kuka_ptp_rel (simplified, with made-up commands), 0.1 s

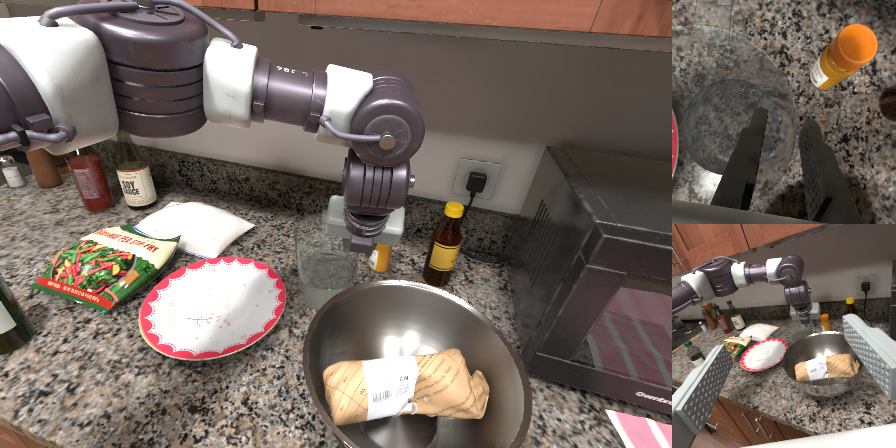R joints 35 60 -3 144 -44 9 -78, 407 -95 382, 37 93 -7, 93 -37 -2, 104. L joints 97 33 -108 70 -80 -21 -4, 657 386 104, 30 43 -85, 75 -65 -6, 29. Torso joints 796. Camera 336 12 464, 50 69 -53, 83 -56 5

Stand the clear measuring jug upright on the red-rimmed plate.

L: PTP_REL {A1 0.27, A2 0.00, A3 -0.03, A4 0.63, A5 -0.34, A6 -0.61, A7 0.67}
